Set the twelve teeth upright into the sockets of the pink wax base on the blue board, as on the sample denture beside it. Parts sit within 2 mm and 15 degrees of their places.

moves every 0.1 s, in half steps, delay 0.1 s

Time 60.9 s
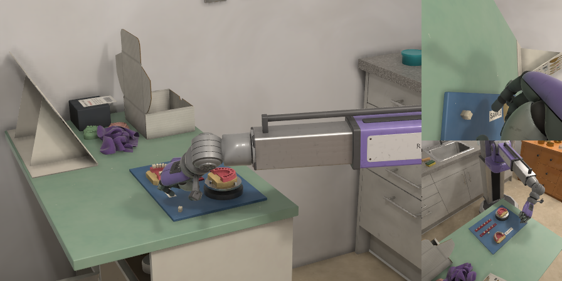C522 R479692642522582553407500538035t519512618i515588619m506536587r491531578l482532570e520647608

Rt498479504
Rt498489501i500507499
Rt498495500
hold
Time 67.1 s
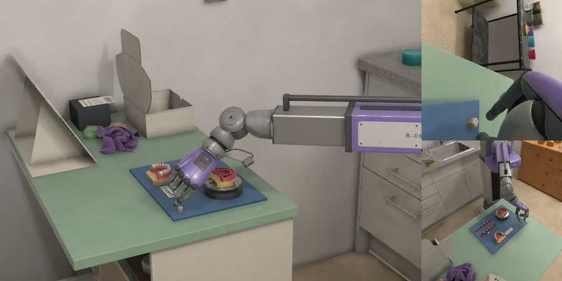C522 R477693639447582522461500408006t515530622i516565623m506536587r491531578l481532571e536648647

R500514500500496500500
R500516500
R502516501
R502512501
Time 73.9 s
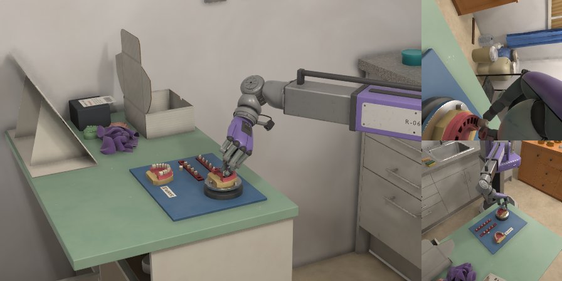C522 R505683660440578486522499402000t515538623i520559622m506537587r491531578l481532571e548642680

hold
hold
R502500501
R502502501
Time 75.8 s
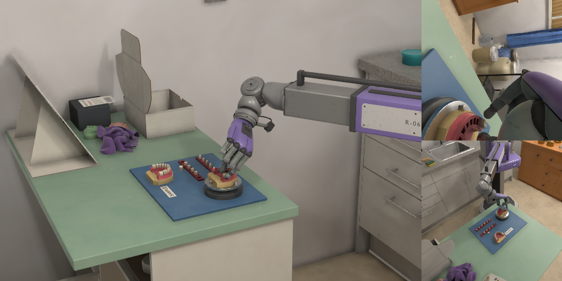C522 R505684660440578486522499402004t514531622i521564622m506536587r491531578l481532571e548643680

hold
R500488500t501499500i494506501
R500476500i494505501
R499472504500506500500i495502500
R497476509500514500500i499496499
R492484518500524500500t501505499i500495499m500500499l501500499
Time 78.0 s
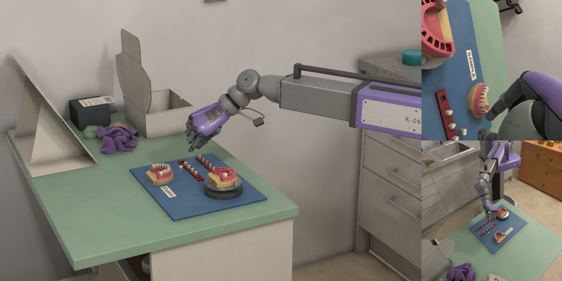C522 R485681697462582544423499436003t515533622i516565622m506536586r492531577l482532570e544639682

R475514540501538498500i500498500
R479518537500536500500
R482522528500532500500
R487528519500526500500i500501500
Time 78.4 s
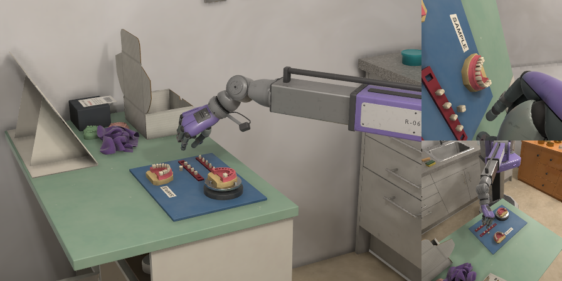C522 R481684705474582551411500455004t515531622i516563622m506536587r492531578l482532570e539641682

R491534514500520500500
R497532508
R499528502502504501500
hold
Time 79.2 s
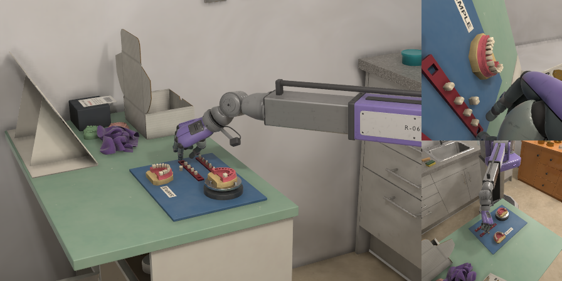C522 R479693708482582554405500469004t515531622i516563622m506536587r492531578l482532570e535649680

hold
R502504501
R500510500
R500514500
R500514500
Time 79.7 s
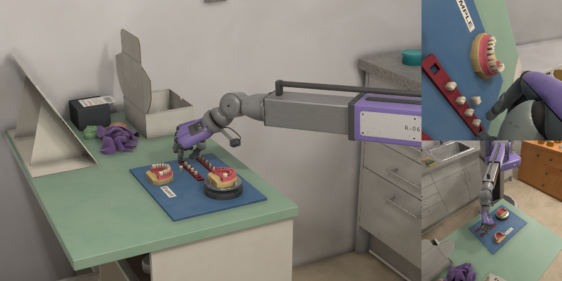C522 R479695708482582554405500469005t515531622i516565623m506536587r492531578l482532570e535650680

R502512501
R503508499
R503504499
hold
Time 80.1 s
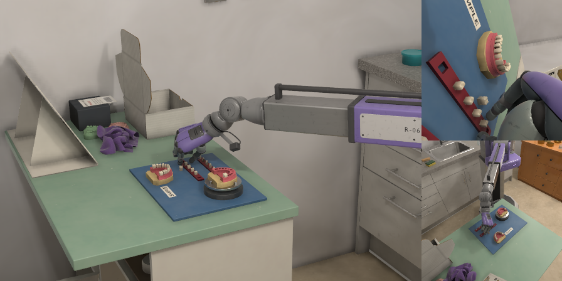C522 R479697708482582554405500468005t515531622i516565623m506536587r492531578l482532570e535652680

hold
hold
Rt500504500i501496499
hold
Ri501496499
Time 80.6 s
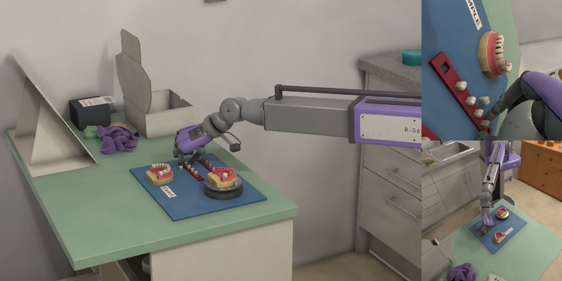C522 R479697708482582554405500468002t515533622i516562622m506536587r492531578l482532570e535652680

Rt501504500i502496499
Rt501505500i502496499
Ri501496499
Rt501505500i501496499
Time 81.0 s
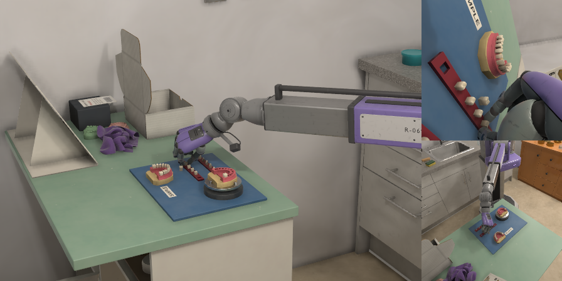C522 R479697708482582554405500468000t516537622i518559621m506536587r492531578l482532570e535652680

Rt500506499i501496499
Rt500507498
Rt500508498
Rt500508498
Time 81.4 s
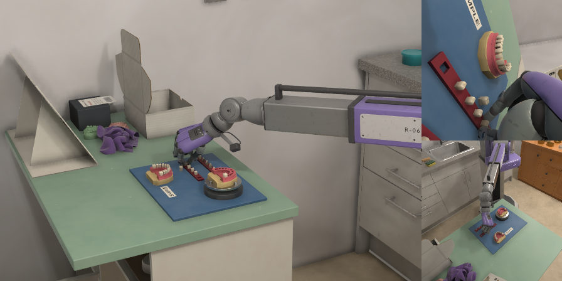C522 R479697708482582554405500469000t515539622i519559621m506536587r492531578l482532570e535652680

Rt500508498
hold
hold
R500496500
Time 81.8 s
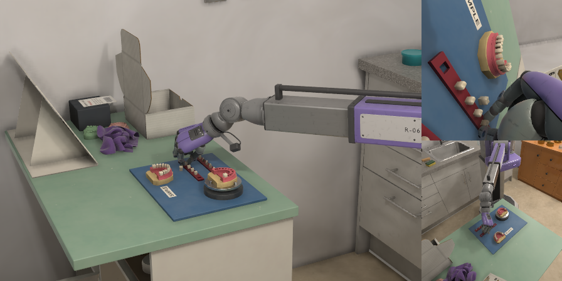C522 R479697708482582554405500469000t515539623i519559621m506537588r492531578l482532570e535652680

hold
hold
R503494499
hold
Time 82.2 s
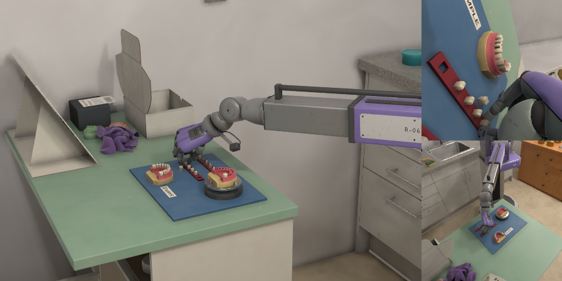C522 R479697708482582554405500468000t515540623i519559621m506537588r492531578l482532570e535652680

R503494499
R500494500
R500494500
R503494499
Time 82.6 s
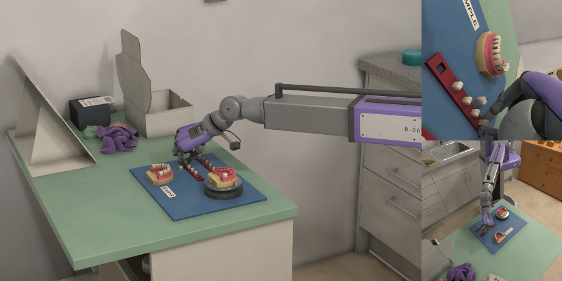C522 R478696708482582554405500468000t515540623i519559621m506537588r492531578l482532570e535651680

R503492499
R502490501
R500488500
R501486498
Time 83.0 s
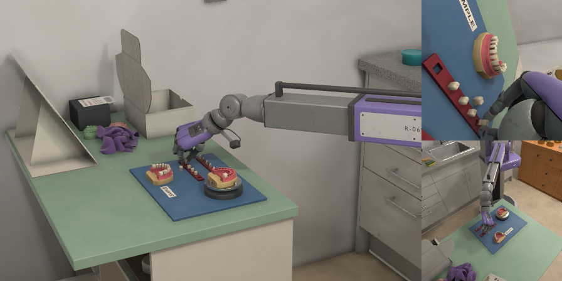C522 R479694708482582554405500468000t515540623i519559621m506537588r492531578l482532570e535650680

R503488499
hold
R502496501
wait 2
R501486498
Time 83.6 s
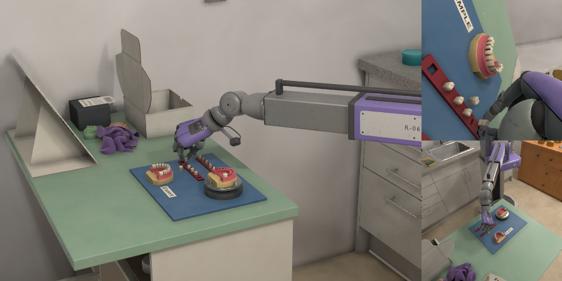C522 R479693708482582554405500468000t515540623i519559621m506537588r492531578l482532570e535649680

R501474498500502500500
R505464493498508499500
R508462488498514499500
R511466481498522499500
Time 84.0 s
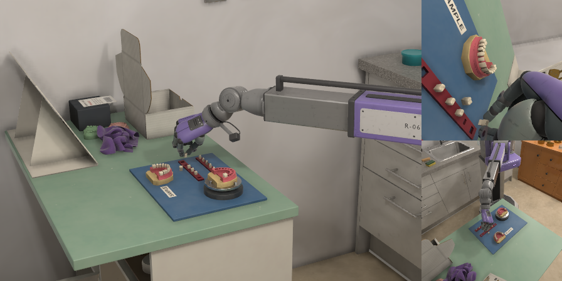C522 R479689707483582554404500471000t515540623i519559621m506537588r492531578l482532570e535645679

R514470473499528497500
R519476464499532497500
R521478459498536499500
R524480455498538499500
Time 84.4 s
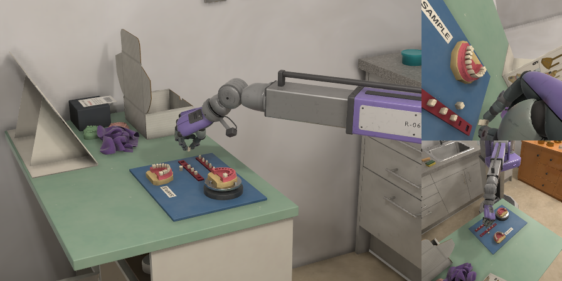C522 R482683702494583555401501488000t515540623i519559621m506537588r492531578l482532570e535639670

R525484453498538499500
R527488452496538499500
R527488452496538499500
R529490453498538499500
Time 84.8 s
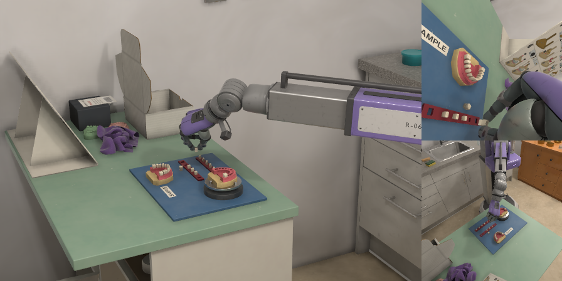C522 R488680692511584552402501519000t515540623i519559621m506537588r492531578l482532570e534636653

R528492450498538499500
R530492451498538499500
R530492451497538501500
R530494451496538501500
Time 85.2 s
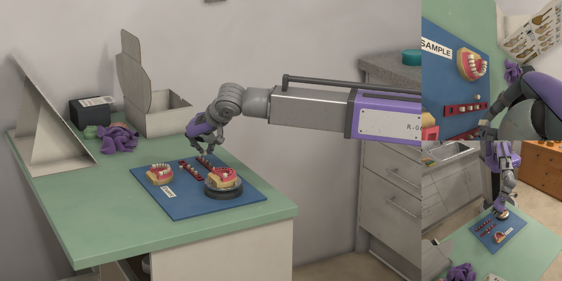C522 R495678682524585547410501544000t515540623i519559621m506537588r492531578l482532570e533634641

R527496452496538501500
R526498454496538499500
R526498454498540499500
R526498456497538501500
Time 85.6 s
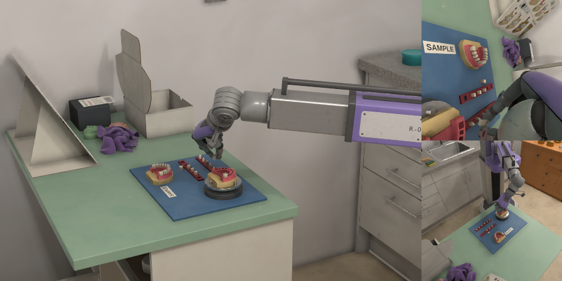C522 R501678671535586536425502567000t515540623i519559621m506537588r492531578l482532570e531634632

R525500460496536501500
R522502467496534501500
R518502472498530499500
R514504479498526499500
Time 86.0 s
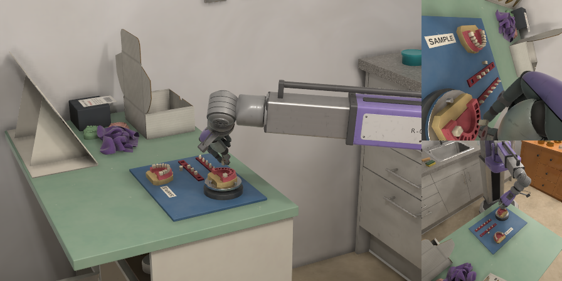C522 R505678664541587526442502582000t515540623i519559621m506537588r492531578l482532570e528633627

R510504484498520499500
R507510492498512499500
R506514496498506499500
hold
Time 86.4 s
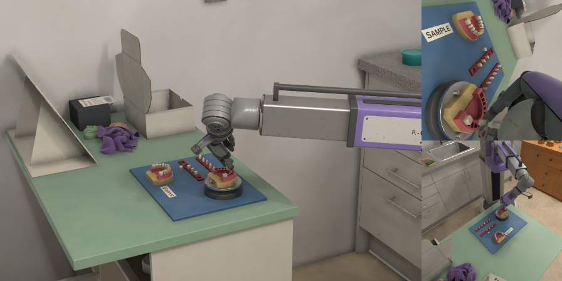C522 R507679660544588520455503589000t515540623i519559621m506537588r492531578l482532570e526634625

hold
hold
R501504503499502502500
R501508503
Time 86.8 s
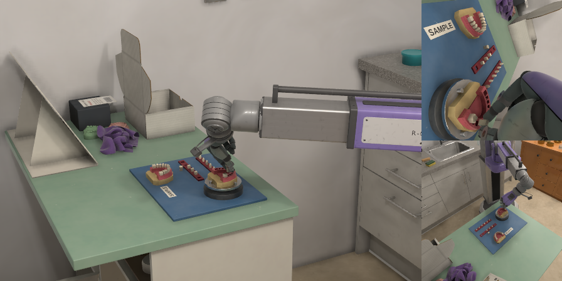C522 R508681660544588518456503590000t515540623i519559621m506537588r492531578l482532570e526635625

R501508503
R500506500
R500506500
R502504501
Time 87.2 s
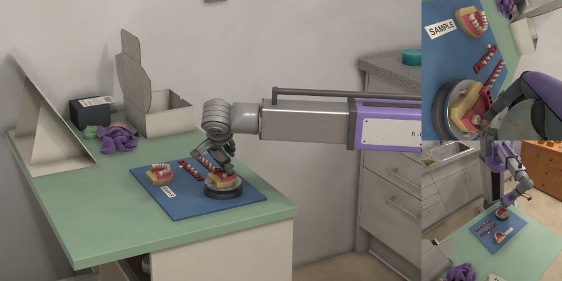C522 R507683660544588518456503590000t515540623i519559621m506537588r492531578l482532570e526637625

R502504501
R502504501
hold
hold
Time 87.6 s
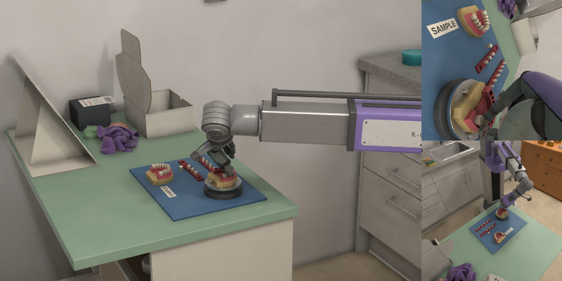C522 R507684660544588518456503590000t515540623i519559621m506537588r492531578l482532570e526638625

hold
R502500501
hold
R502500501
hold
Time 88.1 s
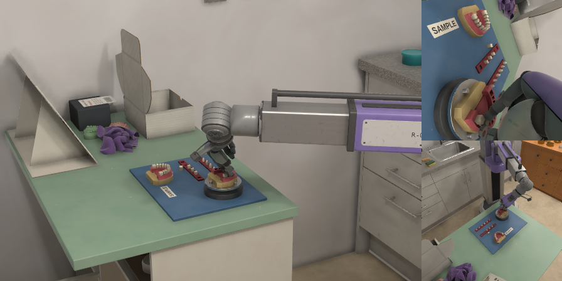C522 R507684660544588518456503590000t515540623i519559621m506537588r492531578l482532570e526638625

hold
Rt499497499i499502500
Rt500498499
Rt501498499
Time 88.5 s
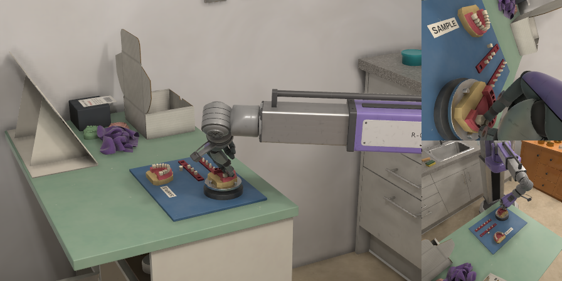C522 R507684660544588518456503590000t515538622i518560622m506537587r492531578l482532570e526638625

Rt500495500i500502500
Rt499494500i501503500
Rt498495500i501504501
Ri501501500
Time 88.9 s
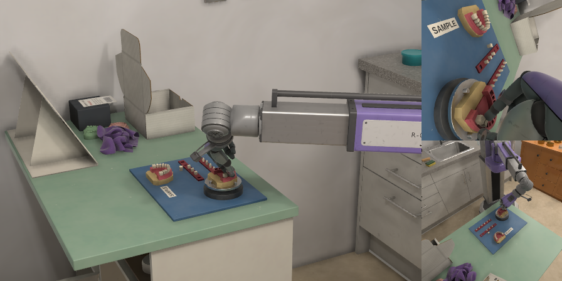C522 R507684660544588518456503590000t515534622i518562621m506536587r492531578l482532570e526638625

Ri501499500
Ri501499500
Ri501498500
Ri501499500
Ri501500500
hold
R502492501t501499500i494507501
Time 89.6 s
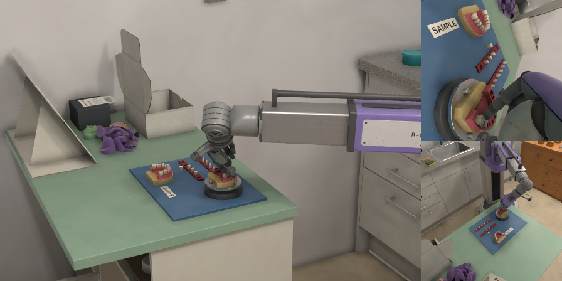C522 R507684660544588518456503590003t514532622i521563622m506536587r492531578l482532570e526638625

R502482501
R499476502500496500500i495504500
R499476504503490499500i499498500
R495480507503482499500
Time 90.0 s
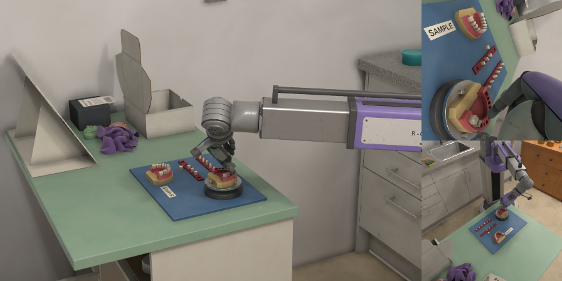C522 R507681660544588519455503589007t515531622i515568623m506536587r492531578l482532570e526636625

R495488509500476500500
R494492513500470500500t501501500m500500499
R491494514502466501500t501506498i501495499m500499497r500500498l501500499
R488496515502462501500t500499500i500499500m500500499r499500500l500500501
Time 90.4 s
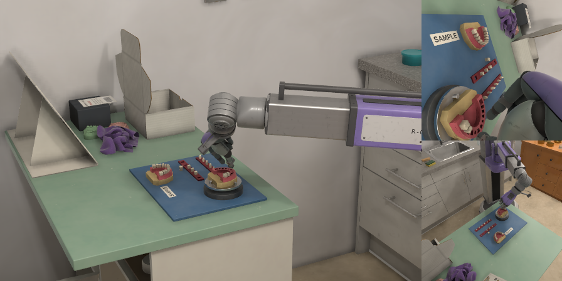C522 R506679663540587527439503580005t515531622i515566623m506536587r492531578l482532570e529634626

R490496518501460498500t500498501m500500501l500500501
R489496519501462498500
R488498521502462501500
R486500521501462503500
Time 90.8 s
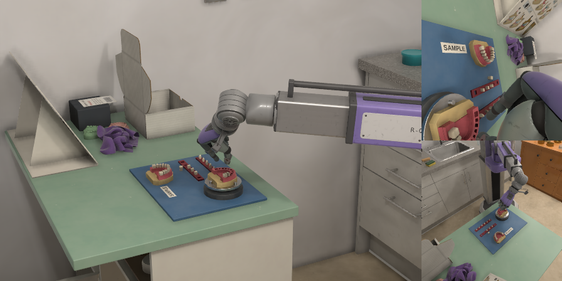C522 R502678667532587538420503560005t515530622i515565623m506536587r491531578l481532571e535633629

R486498521502460501500
R486498523502462501500
R488498523502462501500
R487500525502462501500
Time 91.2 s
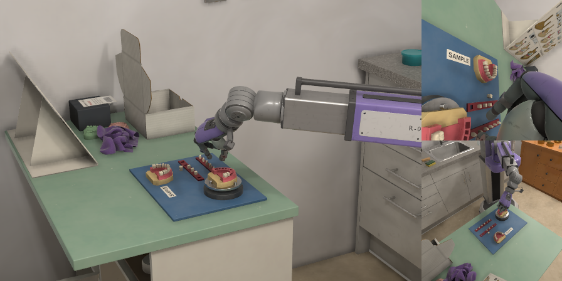C522 R498678672519586547406503533005t515530622i515565623m506536587r491531578l481532571e541634637

R486500523502460501500
R485502524499460502500
R487500525499462502500
R487500525502462501500
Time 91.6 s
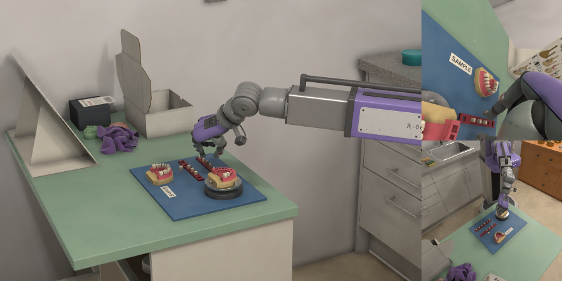C522 R494679677505586551400502505005t515530622i515565623m506536587r491531578l481532571e544634646

R485500524502462501500
R485502524501462503500
R485502526501462503500
R486502527502460501500
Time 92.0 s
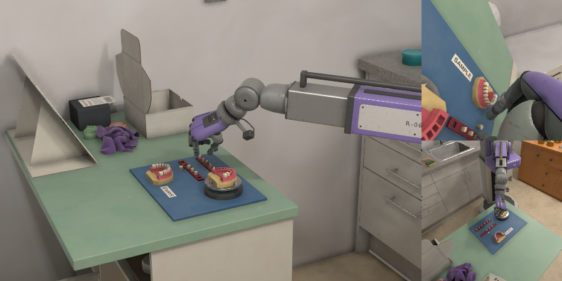C522 R491679681492585552402502482005t515530622i515565623m506536587r491531578l481532571e545635653

R485502526502460501500
R485502526501462503500
R486502527501462503500
R486504527501460503500
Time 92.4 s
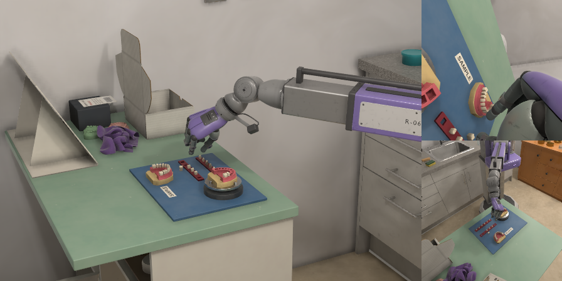C522 R487680687475584548412501453005t515530622i515565623m506536587r491531578l481532571e544636668

R485504526500460500500
R485504526500462500500
R485504524501462503500
R487506525501462503500
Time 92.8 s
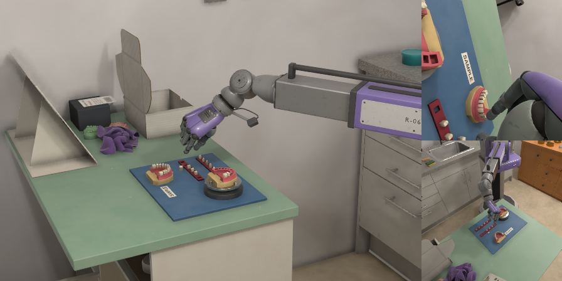C522 R483681692464584541426501433005t515530622i515565623m506536587r491531578l481532571e542637678

R487508525499460502500
R487508525499460502500
R486508523501460503500
R486510523501462503500
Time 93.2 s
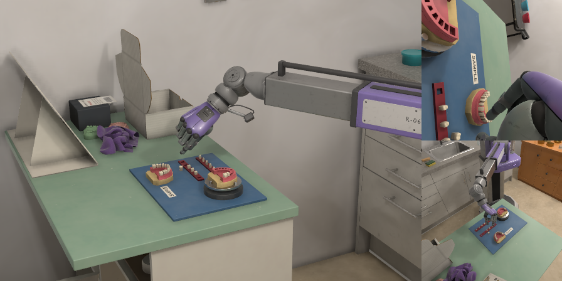C522 R480683696452583529448500415005t515530622i515565623m506536587r491531578l481532571e537639691

R488512521499464502500
R489514519499464502500
R492516516500468500500
R494520513500472500500
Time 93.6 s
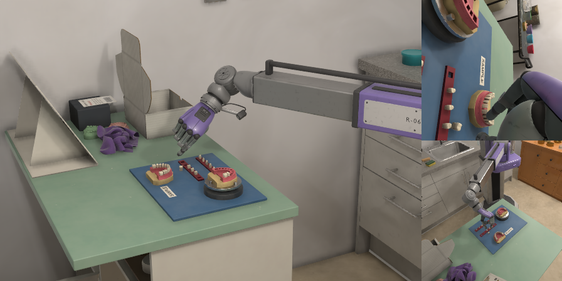C522 R477685700445582516472500404005t515530622i515565623m506536587r491531578l481532571e530642704

R495524509500478500500
R496526505500486500500
R499526502500494500500
R502520501
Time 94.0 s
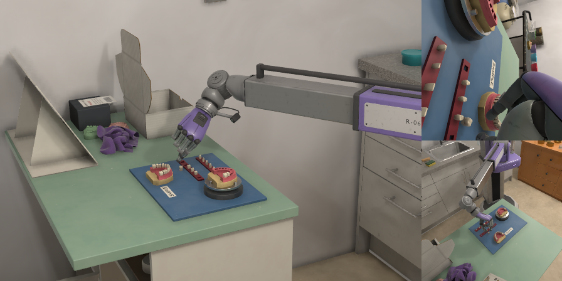C522 R475691702443582509485500401005t515530622i515565623m506536587r491531578l481532571e525646710

hold
hold
hold
R502504501
R503512499
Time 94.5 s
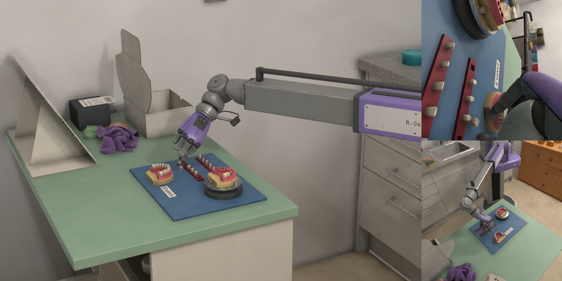C522 R476693702443582508485500401005t515530622i515565623m506536587r491531578l481532571e525649711

R503516499
R501514498
R500510500
R502508501500498500500
